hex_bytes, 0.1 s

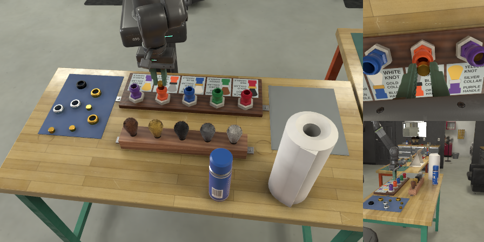R -113 692 743, 0 100 0, -99 0 14, 18. Camera 1566, -5 77 64, 100 6 0

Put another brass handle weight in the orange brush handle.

8007FB817800800800E0D
